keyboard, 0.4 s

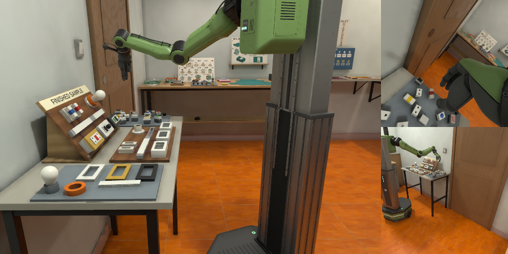R -350 157 1459, 0 100 1, -13 -1 99, 29, tips 15 25 124, 23 68 126, 6 69 125, -10 40 66. Base. Camera 1200, 0 28 96, 100 1 0

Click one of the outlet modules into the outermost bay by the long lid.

> f36
